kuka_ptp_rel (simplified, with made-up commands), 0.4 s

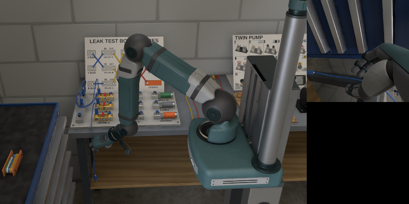R joints 31 58 120 -48 -50, 492 -283 763, 7 -58 -81, 99 11 1, 26, tips 15 26 124, 24 67 125, 6 68 125. Torso joints 661. Base. Camera 345 1038 1797, -5 -85 -52, -100 6 0

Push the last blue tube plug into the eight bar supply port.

PTP_REL {A1 0.03, A2 14.30, A3 -10.18, A4 -4.13, A5 -0.02}
GRIP(26.7)
